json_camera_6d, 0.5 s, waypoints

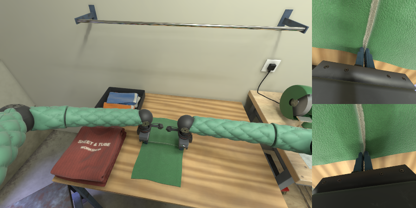R 147 252 828, 0 75 66, 14 -66 74, 4. L -59 225 858, 0 75 67, -15 66 -74, 5. Base. Head 0 41. Camera 1533, 0 -75 -66
{"right": {"position": [0.147, 0.252, 0.828], "rotation": [-0.990, -0.093, 0.107, 0.142, -0.658, 0.739], "gripper": 0.004}, "left": {"position": [-0.059, 0.225, 0.858], "rotation": [0.989, 0.098, -0.113, -0.150, 0.659, -0.737], "gripper": 0.005}, "base": [0.000, 0.000, 0.000], "head": [0.002, 0.716]}

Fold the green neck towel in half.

{"right": {"position": [0.148, 0.248, 0.825], "rotation": [-0.989, -0.100, 0.113, 0.150, -0.656, 0.739], "gripper": 0.000}, "left": {"position": [-0.059, 0.221, 0.855], "rotation": [0.990, 0.092, -0.107, -0.141, 0.654, -0.743], "gripper": 0.000}, "base": [0.000, 0.000, 0.000], "head": [0.005, 0.717]}
